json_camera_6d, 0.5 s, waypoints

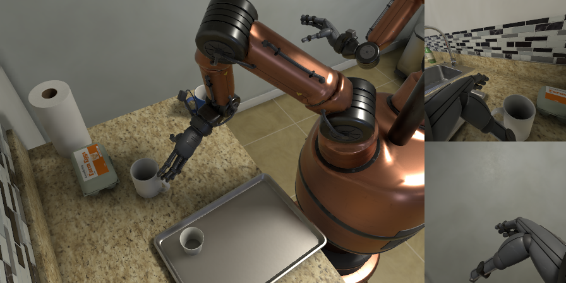R 299 -366 1150, -99 -4 16, 11 -88 47, 81, tips 13 -10 103, 18 89 104, 3 90 105, -11 90 102. L -129 40 946, -72 42 56, 12 -71 69, 81, tips 12 31 89, 18 -109 91, 3 -110 92, -11 -108 90. Camera 905, 0 -63 -78
{"right": {"position": [0.299, -0.366, 1.150], "rotation": [-0.127, -0.479, -0.868, 0.109, -0.877, 0.468], "gripper": 0.081, "thumb": [0.013, -0.010, 0.103], "index": [0.018, 0.089, 0.104], "middle": [0.003, 0.090, 0.105], "ring": [-0.011, 0.090, 0.102]}, "left": {"position": [-0.129, 0.040, 0.946], "rotation": [-0.685, -0.566, -0.459, 0.123, -0.710, 0.693], "gripper": 0.081, "thumb": [0.012, 0.031, 0.089], "index": [0.018, -0.109, 0.091], "middle": [0.003, -0.110, 0.092], "ring": [-0.011, -0.108, 0.090]}}

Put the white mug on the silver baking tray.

{"right": {"position": [0.300, -0.366, 1.150], "rotation": [-0.127, -0.479, -0.869, 0.109, -0.877, 0.468], "gripper": 0.081, "thumb": [0.013, -0.010, 0.103], "index": [0.018, 0.089, 0.104], "middle": [0.003, 0.090, 0.105], "ring": [-0.011, 0.090, 0.102]}, "left": {"position": [-0.149, 0.057, 0.958], "rotation": [-0.685, -0.566, -0.458, 0.123, -0.710, 0.693], "gripper": 0.081, "thumb": [0.013, 0.018, 0.099], "index": [0.018, -0.099, 0.099], "middle": [0.003, -0.100, 0.100], "ring": [-0.011, -0.097, 0.098]}}
